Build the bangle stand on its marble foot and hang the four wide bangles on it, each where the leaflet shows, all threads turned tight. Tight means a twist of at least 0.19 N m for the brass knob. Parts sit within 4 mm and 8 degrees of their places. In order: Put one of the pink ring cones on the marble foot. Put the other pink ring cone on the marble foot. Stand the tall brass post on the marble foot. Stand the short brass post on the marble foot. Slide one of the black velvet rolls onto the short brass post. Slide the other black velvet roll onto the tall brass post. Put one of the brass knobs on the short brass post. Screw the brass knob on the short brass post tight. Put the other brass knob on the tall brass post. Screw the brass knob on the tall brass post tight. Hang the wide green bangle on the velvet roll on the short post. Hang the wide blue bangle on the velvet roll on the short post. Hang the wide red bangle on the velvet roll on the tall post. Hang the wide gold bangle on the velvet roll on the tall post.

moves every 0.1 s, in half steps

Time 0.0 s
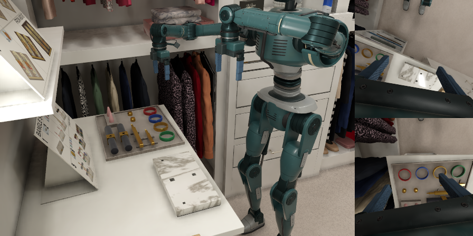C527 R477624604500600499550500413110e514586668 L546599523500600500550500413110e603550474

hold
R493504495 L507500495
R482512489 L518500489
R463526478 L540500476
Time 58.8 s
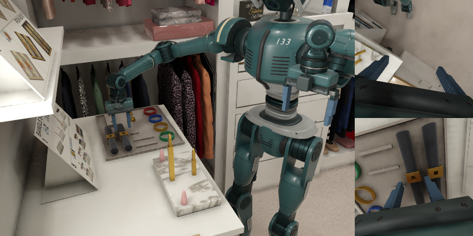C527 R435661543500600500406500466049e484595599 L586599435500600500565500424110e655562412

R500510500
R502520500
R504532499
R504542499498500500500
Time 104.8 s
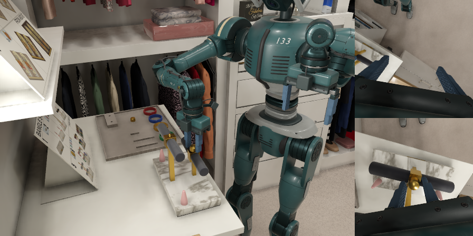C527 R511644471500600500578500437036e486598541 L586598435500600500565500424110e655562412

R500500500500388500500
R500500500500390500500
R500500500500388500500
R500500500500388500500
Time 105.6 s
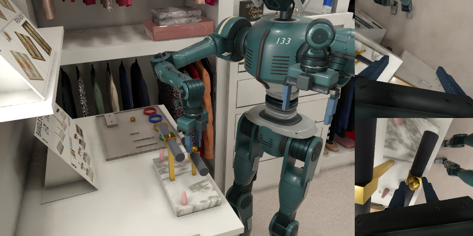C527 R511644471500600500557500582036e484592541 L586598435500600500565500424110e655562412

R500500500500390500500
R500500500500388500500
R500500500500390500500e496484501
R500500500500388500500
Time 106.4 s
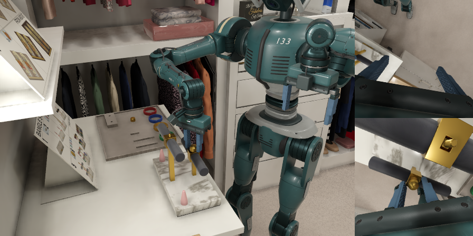C527 R511644471500600500414500551036e483588541 L586598435500600500565500424110e655562412

R500500500500390500500e500486498
R500500500500396500500
R500500500500434500500
R500502500500476500500
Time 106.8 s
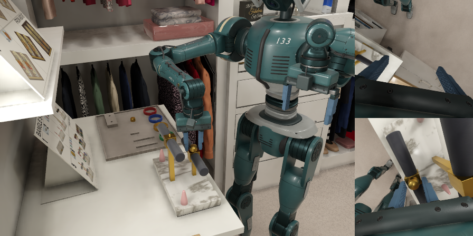C527 R511644471499600500401499486036e483586541 L586598435500600500565500424110e655562412

hold
hold
R500500500500500500464
hold
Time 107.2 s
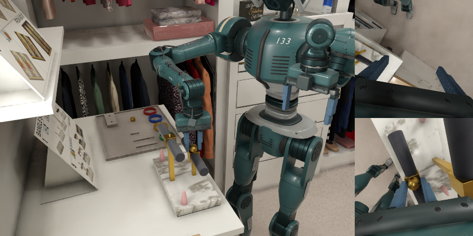C527 R510644471499600500401499484027e483586541 L586598435500600500565500424110e655562412

hold
hold
hold
hold
R500500500500546500500
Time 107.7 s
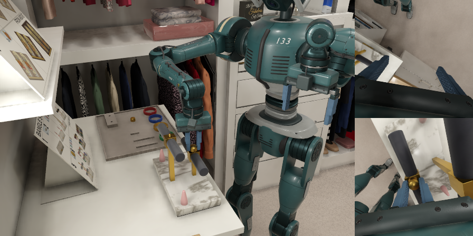C527 R510644471499600500401499487024e483586541 L586598435500600500565500424110e655562412

R500500500500592500500
R500500500500610500500e502506500
R500500500500612500500
R500500500500612500500
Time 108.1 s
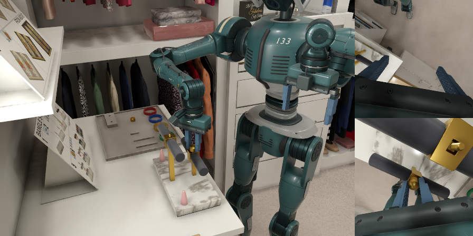C527 R511644471500600500422500563024e483588541 L586598435500600500565500424110e655562412

R500500500500612500500
R500500500500610500500e502506500
R500500500500612500500
R500500500500612502500
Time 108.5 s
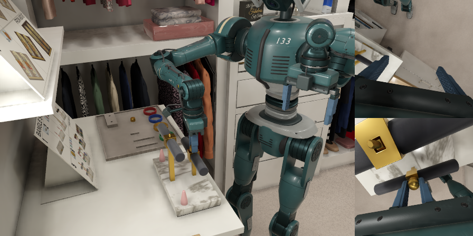C527 R511644471500600500492500600024e484590541 L586598435500600500565500424110e655562412

R500500500500612502500
R500500500500612500500
R500500500500612500500e502508502
R500500500500610500500
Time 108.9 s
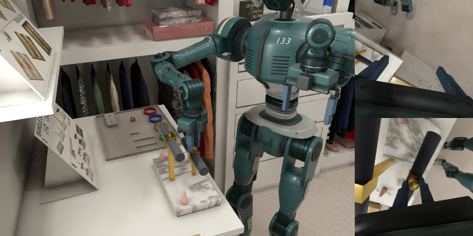C527 R511644471500600500568500573024e484592541 L586598435500600500565500424110e655562412

R500498500500610500500
R500498500500610502500
R500498500500610502500
R500498500500612500500e502508500
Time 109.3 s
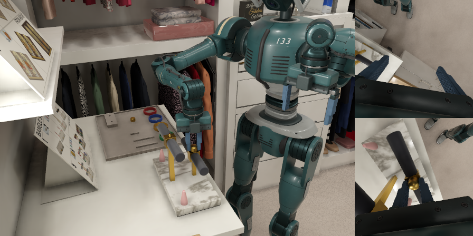C527 R511644471500600500600500502024e485596541 L586598435500600500565500424110e655562412

R500498500500612500500
R500498500500612500500
R500498500500612502500
R500498500500612502500
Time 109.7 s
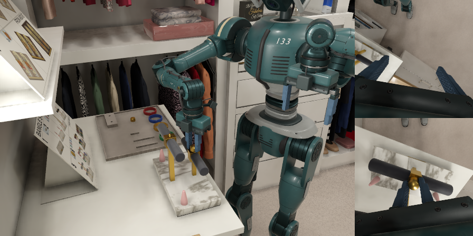C527 R511644471500600500570500428024e486599541 L586598435500600500565500424110e655562412

R500498500500614500500e506512501
R500498500500612500500
R500498500500612500500
R500498500500610502500
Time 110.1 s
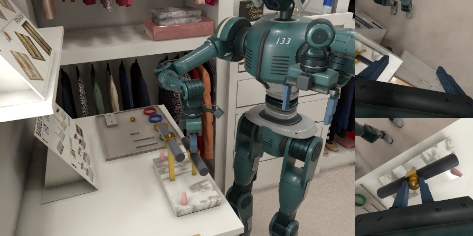C527 R511644471500600500494500400024e487602542 L586598435500600500565500424110e655562412

R500498500500610502500
R500498500500612500500e508516499
R500498500500606500512
R500498500500566500500
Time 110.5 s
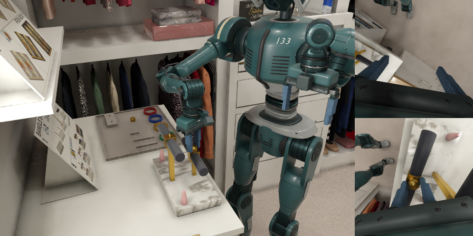C527 R511644471500600500427500432033e489606541 L586598435500600500565500424110e655562412

hold
hold
R500502500500492500500
R500502500500454500500
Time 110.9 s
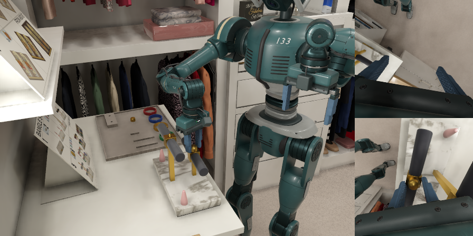C527 R511644471500600500428500431036e490607541 L586598435500600500565500424110e655562412

R500500500500414500500
R500500500500394500500
R500500500500390500500e488474502
R500500502500388500500
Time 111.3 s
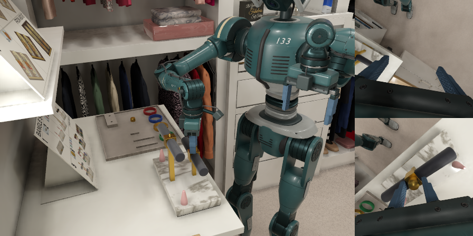C527 R511644471500600500497500400036e488603541 L586598435500600500565500424110e655562412

R500500500500390500500
R500500500500390500500
R500500500500388500500
R500500500500388500500
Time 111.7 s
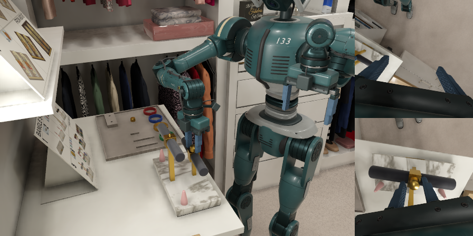C527 R511644471500600500571500430036e486599542 L586598435500600500565500424110e655562412

R500500500500388500500
R500500500500392500500e494478499
R500500500502392500500
R500498500502388500500
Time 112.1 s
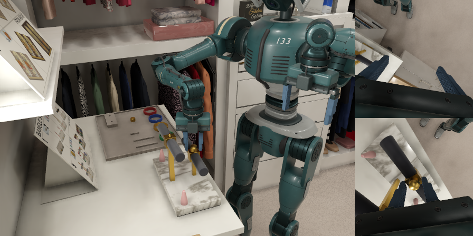C527 R511644471500600500600500503036e485595541 L586598435500600500565500424110e655562412

R500498500500388500500
R500500502500390500500
R500500500500388500500
R500500500500390500500
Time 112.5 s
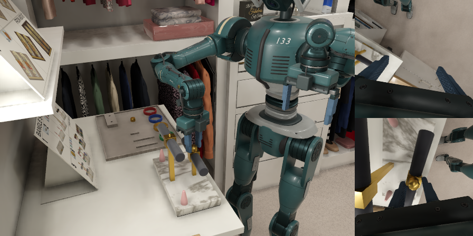C527 R511644471500600500565500576036e484593541 L586598435500600500565500424110e655562412

R500500500500390500500e497484496
R498500500500390500500
R498500500500388500500
R500500500500390500500
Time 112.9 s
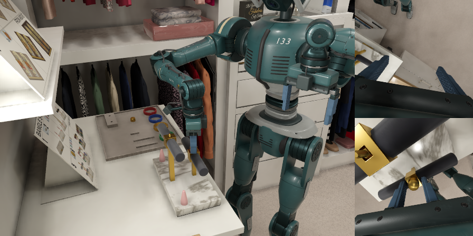C527 R511644471500600500490500599036e484590541 L586598435500600500565500424110e655562412

R500500500500388500500
R500500500500390500500
R500500500500390500500e498484498
R500500500500390500500
